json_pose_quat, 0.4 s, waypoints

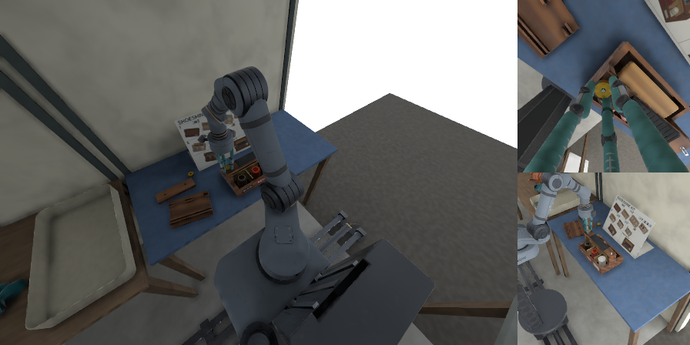R 526 -61 158, 0 1 -100, 99 -10 0, 30. Base. Camera 1 125 807, 50 -36 -79, -58 -81 0
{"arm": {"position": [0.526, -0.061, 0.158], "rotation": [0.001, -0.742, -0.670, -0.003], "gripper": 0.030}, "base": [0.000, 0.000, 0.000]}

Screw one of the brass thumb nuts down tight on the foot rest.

{"arm": {"position": [0.525, -0.060, 0.158], "rotation": [-0.001, -0.948, -0.318, -0.003], "gripper": 0.022}}
